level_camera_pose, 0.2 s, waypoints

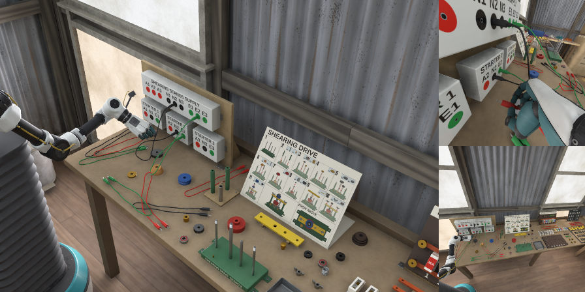R -306 1198 1714, 41 86 29, 72 -12 -68, 1, tips 18 36 105, 19 58 107, 6 45 62, -10 43 56, -22 42 50. Base. Camera 1271, 0 59 81, 100 0 0
R423799679541586529572488432001t500500500i500500500m500500500r500500500l500500500 B500500500

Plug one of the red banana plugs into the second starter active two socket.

R432799677547585523570479432000t500505498i500494497
